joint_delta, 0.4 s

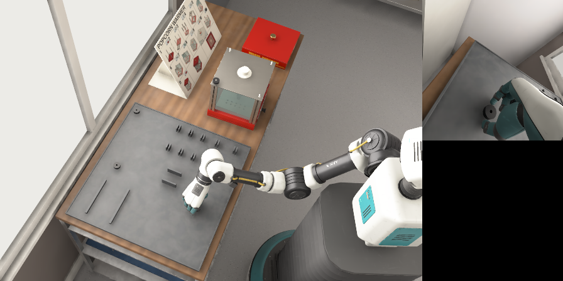R joints 36 -3 77 28 -88 -52, 581 -118 25, 0 0 -100, 53 85 0, 19, tips 15 23 125, 15 72 125, 6 43 74, -10 41 66, -21 39 60. Torso joints 342. Base. Camera 641 518 1583, -6 -51 -86, -100 -1 8

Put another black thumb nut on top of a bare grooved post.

R500500500500500500490t500508500i499493500m500500500r500500499l500500500 B500500500
